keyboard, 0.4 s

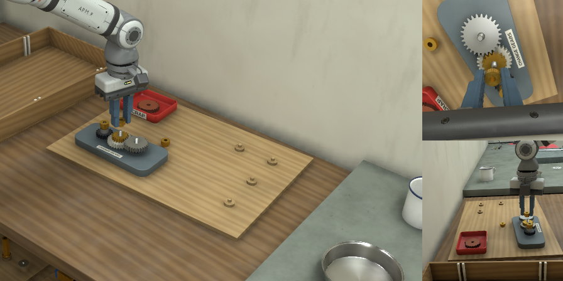R -133 847 1373, 0 100 1, -78 0 -63, 21. Base. Camera 948, 5 54 84, 100 -9 0

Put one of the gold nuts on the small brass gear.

> s3 q2 x11
